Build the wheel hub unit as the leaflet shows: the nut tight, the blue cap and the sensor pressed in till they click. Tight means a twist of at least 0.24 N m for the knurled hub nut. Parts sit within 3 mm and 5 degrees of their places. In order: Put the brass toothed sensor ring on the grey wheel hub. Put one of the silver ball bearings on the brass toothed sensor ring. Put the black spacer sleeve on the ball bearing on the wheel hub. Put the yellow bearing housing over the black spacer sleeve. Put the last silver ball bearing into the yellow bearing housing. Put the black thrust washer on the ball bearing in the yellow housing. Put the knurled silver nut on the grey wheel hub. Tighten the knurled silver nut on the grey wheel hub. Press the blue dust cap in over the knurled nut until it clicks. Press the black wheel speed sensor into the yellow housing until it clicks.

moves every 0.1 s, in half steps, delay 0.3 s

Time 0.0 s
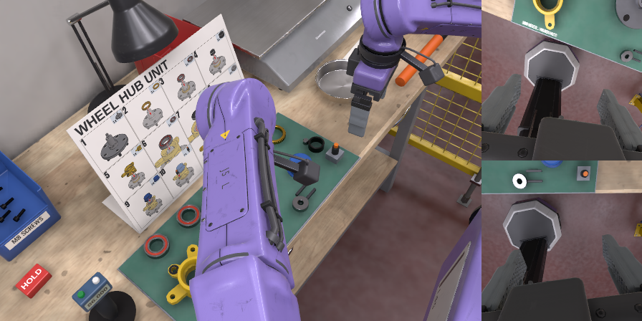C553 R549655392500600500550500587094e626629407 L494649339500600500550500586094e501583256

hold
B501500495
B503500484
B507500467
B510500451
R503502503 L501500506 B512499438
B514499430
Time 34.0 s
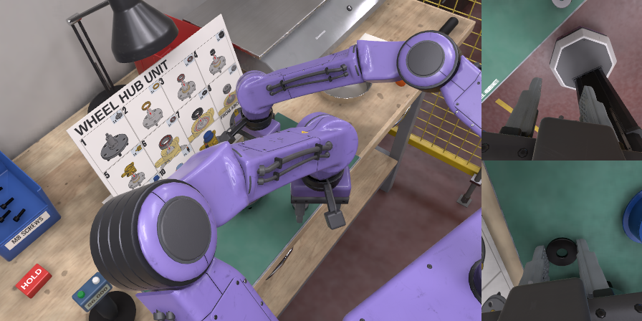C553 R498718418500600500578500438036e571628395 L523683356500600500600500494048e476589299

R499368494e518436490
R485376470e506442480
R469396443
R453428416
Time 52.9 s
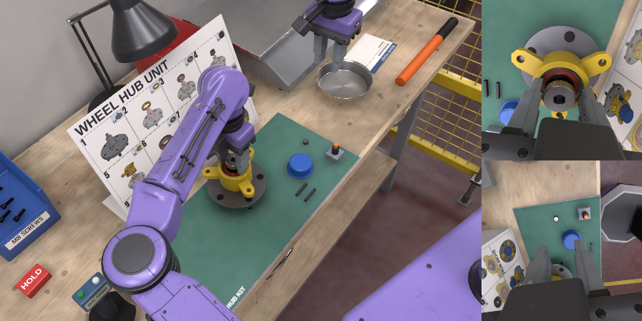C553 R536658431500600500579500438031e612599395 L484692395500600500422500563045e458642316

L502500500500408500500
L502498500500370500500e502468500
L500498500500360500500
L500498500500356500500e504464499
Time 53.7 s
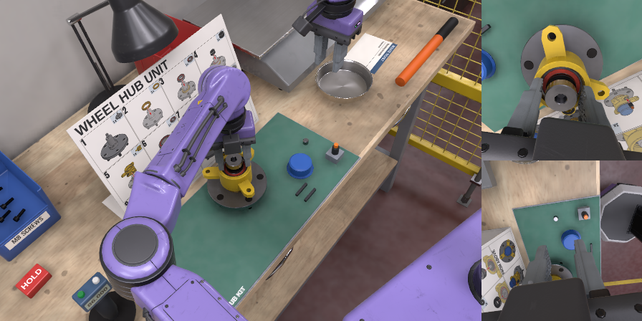C553 R536658431500600500579500438031e612599395 L485692395500600500403500477045e458636315

L500498498500356500500e511462502
L500500498500358500500
L500500498500358500500e515462501
L500500500500356500500
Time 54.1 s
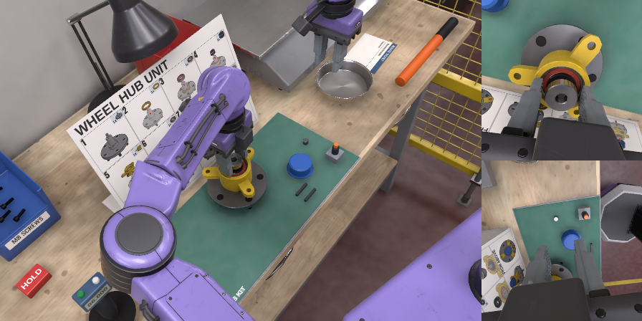C553 R536658431500600500578500438031e612599395 L485692395500600500452500412045e459629315

L500498500500356500500e519462502
L500498500500356500500
L500498500500356500500e523462503
L500500500500356500500
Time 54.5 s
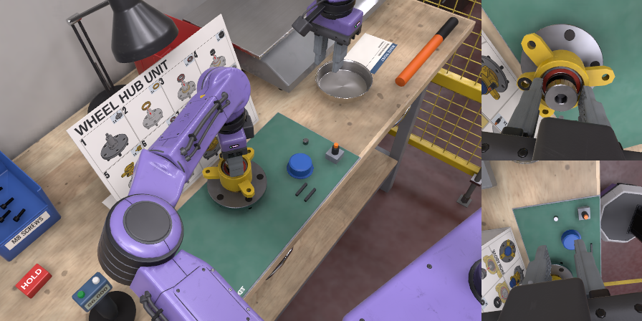C553 R536658431500600500578500438031e612599395 L485692395500600500532500405045e462622315

L500500500500356500500
L500498500500358498500e532462505
L500498500500358498500
L500498500500358500500e534466505
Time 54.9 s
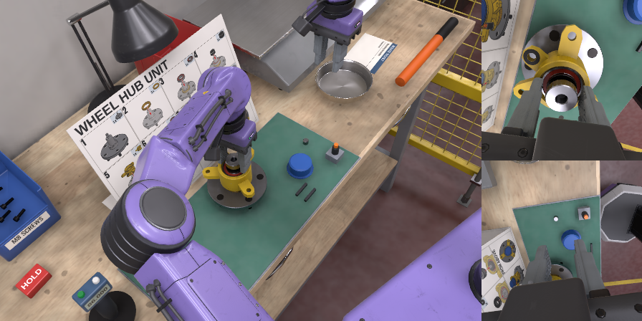C553 R536658431500600500578500438031e612599395 L485692395500600500592500461045e466615316

L500500500500356500500
L500500498500356500500
L500500498500356500500e544468507
L500498500500356500500
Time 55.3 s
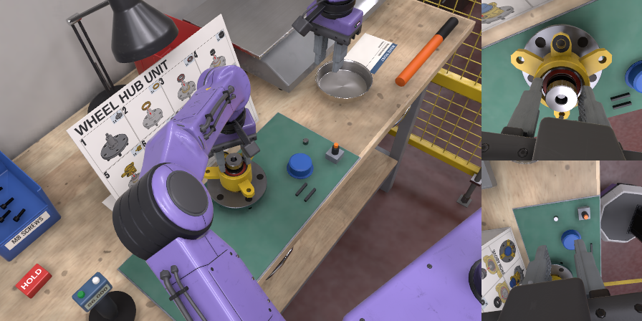C553 R536658431500600500578500438031e612599395 L485692395500600500591500541045e472609317

L500498500500364500500
L500498500500402500500
hold
hold
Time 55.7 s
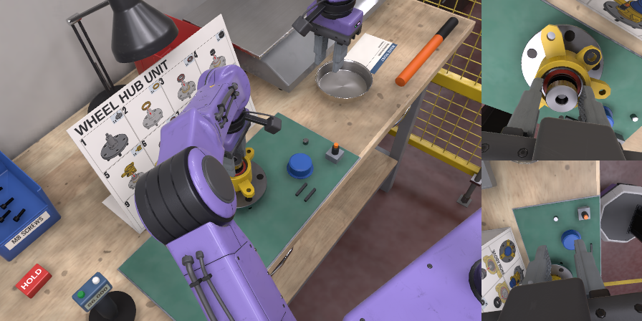C553 R536658431500600500579500438031e612599395 L485692395500600500531500595045e479603318

L500500500500498500460
L498500500500500500460
L500500500500500500460
hold
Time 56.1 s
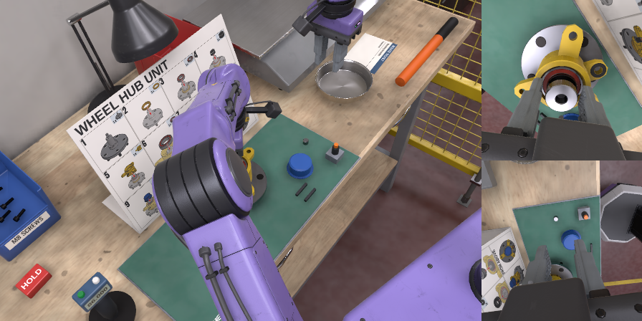C553 R536658431500600500579500438031e612599395 L485692395500600500499500600045e484601319

L500500500500508500500
L500500500500546500500e476510495
L500500500500592500500
L500500500500626500500
L500500500500640498500
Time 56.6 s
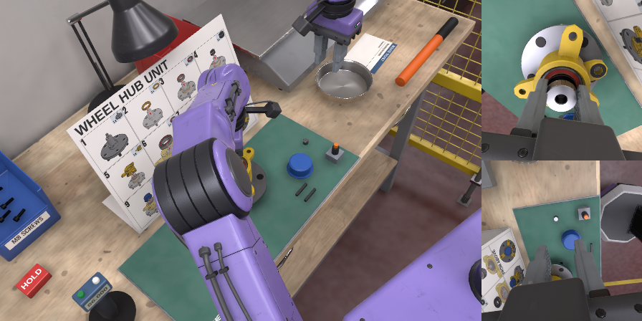C553 R536658431500600500579500438031e612599395 L485692395500600500499500600035e484601319

L500500500500642498500e450534488
L500500498500642500500
L500500498500644500500e453540492
L500500498500644500500
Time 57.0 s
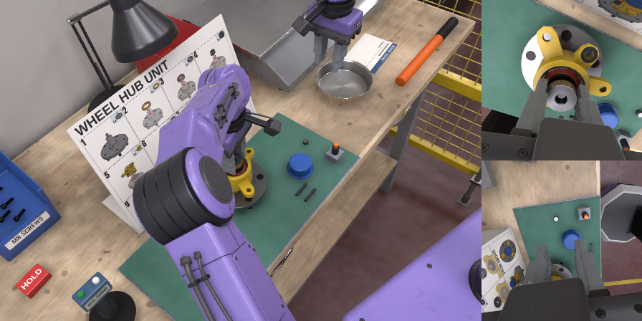C553 R536658431500600500578500438031e612599395 L485692395500600500556500583035e478604318

L500500498500644500500
L500500498500644500500e464544496
L500500498500644500500
L500500498500644500500
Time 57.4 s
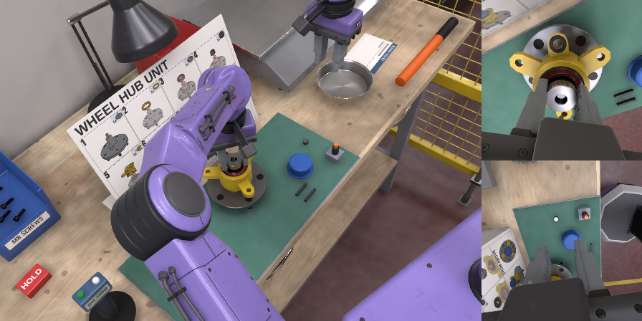C553 R536658431500600500578500438031e612599395 L485692395500600500599500514035e470610317

L498500498500644500500e475542499
L498500498500642500500
L498500498500642500500e477546497
L498500498500644500500
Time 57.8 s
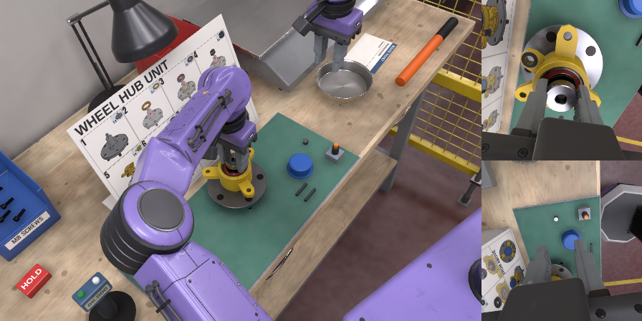C553 R536658431500600500578500438031e612599395 L485692395500600500577500436035e465617316

L498500500500644500500e481548496
L498500500500644500500
L498500500500644500500
L498500500500644500500e489540498
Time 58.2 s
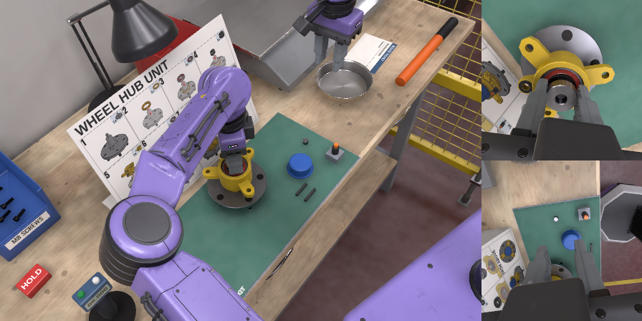C553 R536658431500600500578500438031e612599395 L485692395500600500505500400035e461624315

L498500500500644500500
L498500500500644500500e491544498
L498500500500644500500
L500500500500644500500
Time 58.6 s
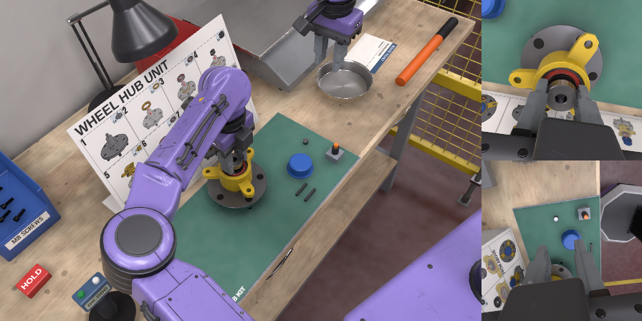C553 R536658431500600500579500438031e612599395 L485692395500600500429500429035e459631315

L500500500500642500500e495542497
L498500500500636500514
L498500500500598500511
hold
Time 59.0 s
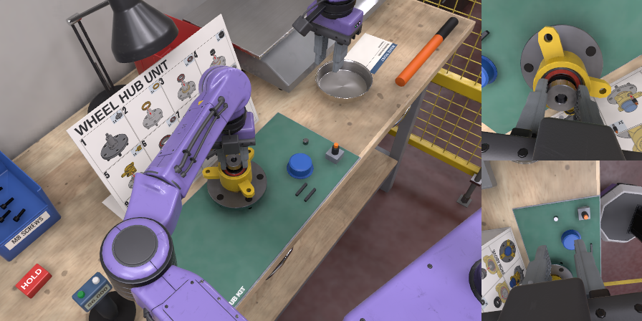C553 R536658431500600500579500438031e612599395 L485692395500600500400500494034e458637316

hold
hold
L502500500
hold
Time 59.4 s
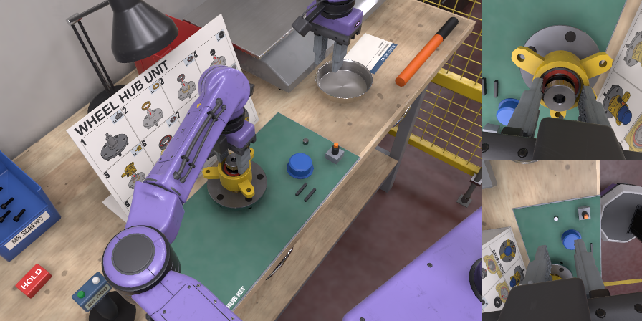C553 R536658431500600500579500438031e612598395 L484692395500600500422500562045e458642316

hold
L500500498500454498500
L500500498500408498500e500476500
L500500500500370500500
L502498500500360500500e502466498
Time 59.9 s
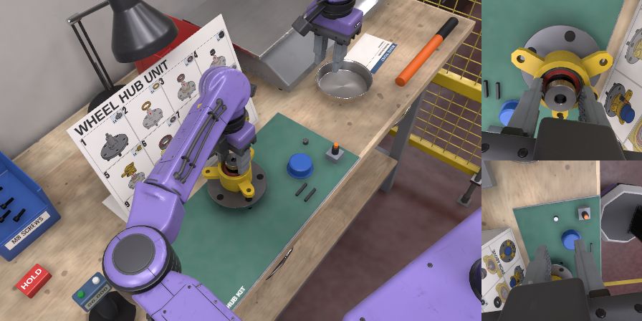C553 R536658431500600500579500438031e612598395 L485692395500600500422500563045e458642316

L500498500500358500500
L500498500500356500500e503466497
L500500500500356500500
L500500500500356500500
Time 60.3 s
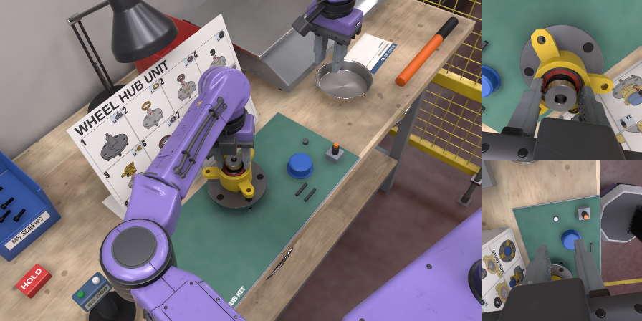C553 R536658431500600500578500438031e612599395 L485692395500600500400500497045e458637315

L500498500500356500500e510458500
L500498500500356500500
L502498500500356500500e513464501
L500500500500356500500
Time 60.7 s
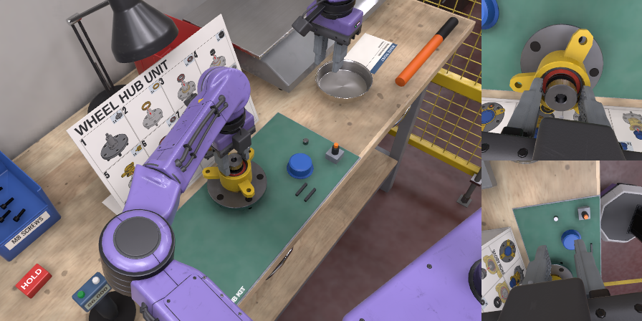C553 R536658431500600500578500438031e612599395 L485692395500600500435500424045e459631315

L500500498500356500500
L500500498500356500500e519460502
L500498500500358500500
L500498500500358500500
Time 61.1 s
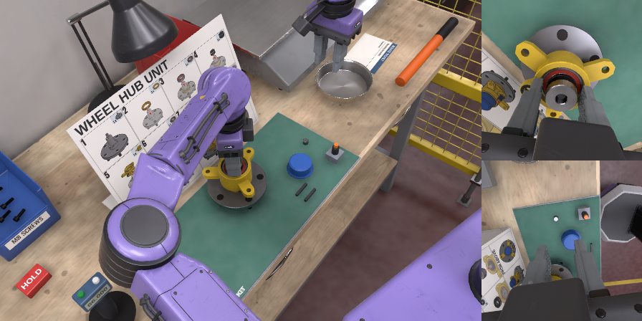C553 R536658431500600500578500438031e612599395 L485692395500600500512500401045e461624315

L500498500500356500500e526462505
L500500500500356498500
L500500500500356498500
L500500500500356500500e534462505
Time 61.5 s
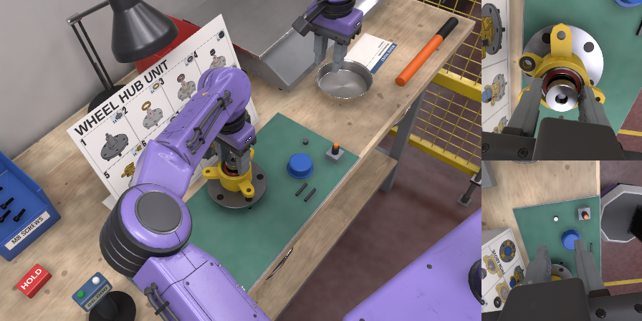C553 R536658431500600500579500438031e612599395 L485692395500600500581500442045e465617316

L500498500500356500500
L500498500500358500500
L500498500500358500500
L500500500500358500500e544468507
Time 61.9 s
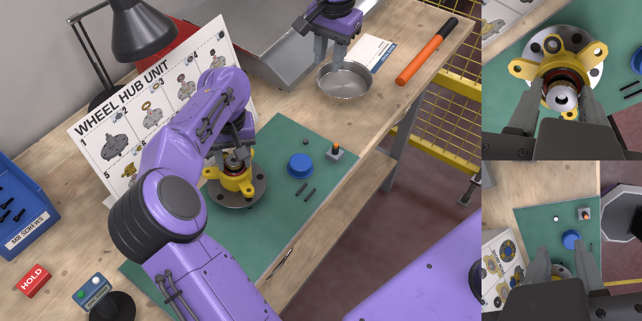C553 R536658431500600500578500438031e612599395 L485692395500600500598500522045e470611317

L500500500500356500500
L500500498500364500500
L500498500500402500500
hold
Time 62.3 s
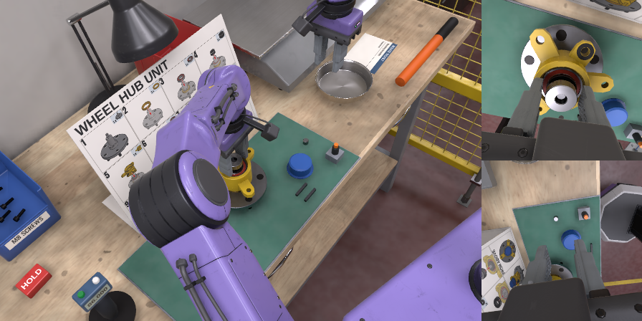C553 R536658431500600500578500438031e612599395 L485692395500600500559500581045e477604318

L500500500500482500500
L498500500500496500460
L498500498500500500460
L500500500500500500465
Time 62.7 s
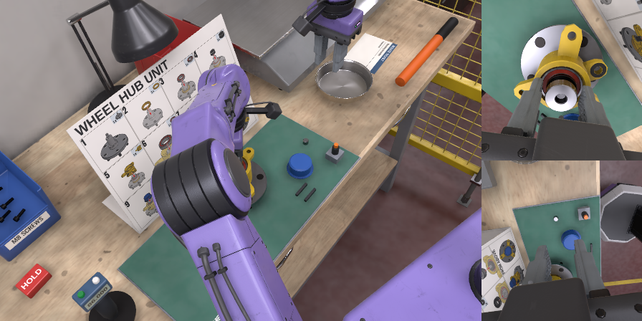C553 R536658431500600500579500438031e612599395 L485692395500600500499500600045e484601319

hold
L500500500500508500500
L500500500500548500500e476510495
L500500500500592500500
L500500500500626500500
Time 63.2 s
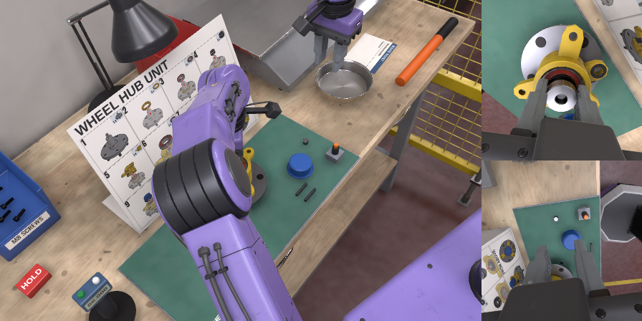C553 R536658431500600500579500438031e612599395 L485692395500600500498500600035e484601319

L500500500500640500500e448532489
L500500500500642500500
L500500500500642500500
L500500498500642500500
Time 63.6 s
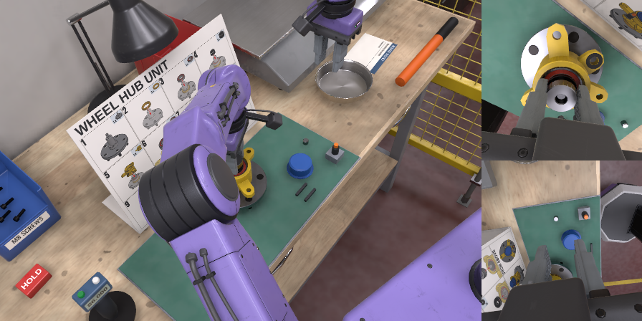C553 R536658431500600500578500438031e612598395 L485692395500600500538500592035e479603318

L500500498500644500500e459540492
L500500498500644500500
L500500498500644500500
R500498498 L500500498500644500500e467544497
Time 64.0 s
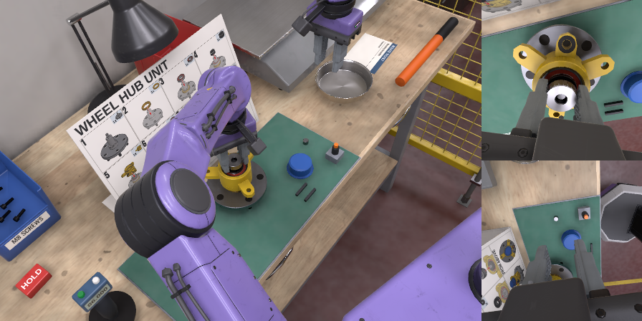C553 R536658431500600500579500438031e612599395 L485692395500600500594500535035e472609317

L500500498500644500500
L500500498500644500500e471548498
L498500500500644500500
L498500500500644500500
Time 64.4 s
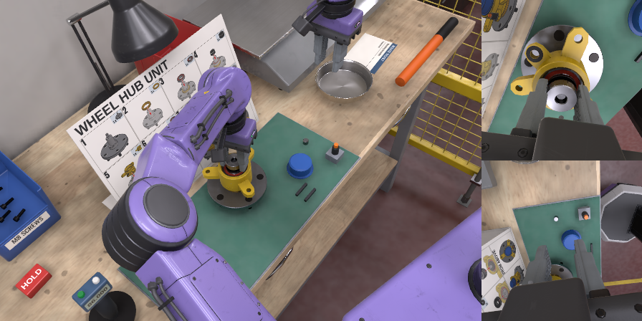C553 R536658431500600500578500438031e612599395 L485692395500600500593500463035e466615316

L498500500500642500500e484542501
L498500500500642500500
L498500500500644500500e486546501
L498500500500644500500
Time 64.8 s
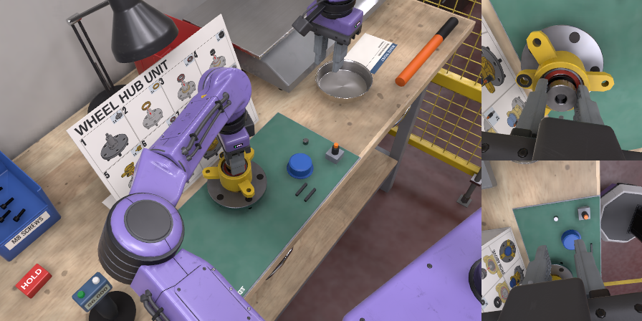C553 R536658431500600500578500438031e612599395 L485692395500600500535500406034e462622315

L498500500500644500500e490544500
L498500500500644500500
L498500500500644500500e491544498
L498500500500644500500
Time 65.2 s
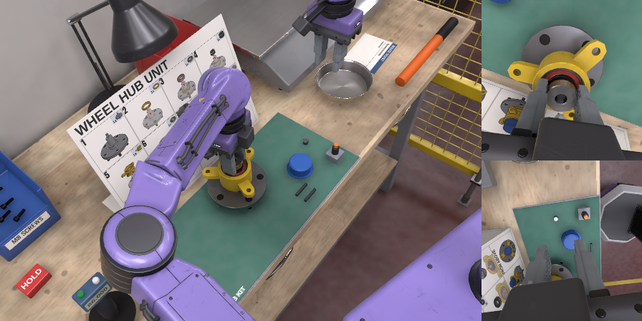C553 R536658431500600500579500438031e612599395 L485692395500600500446500416034e459630315

L498500500502644500500
L498500500502644500500e496540499
L498500500502636500514
L498500500500598500511
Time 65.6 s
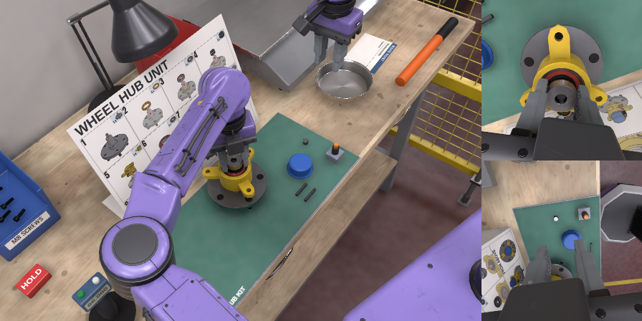C553 R536658431500600500578500438031e612598395 L485692395500600500401500484034e458636315

L500500500
L502500500500518500500
hold
L502500500
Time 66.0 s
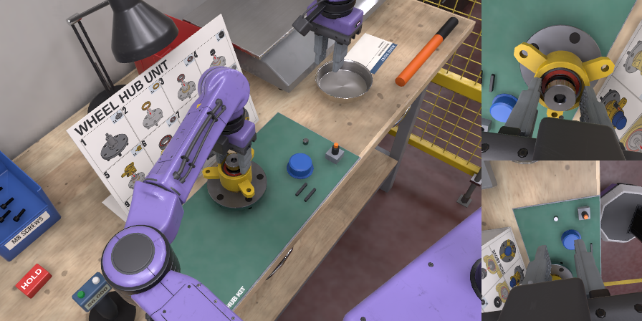C553 R536658431500600500579500438031e612598395 L484692395500600500418500557047e457642315

hold
hold
L500500500500454500500
L502500500500408500500e500474498
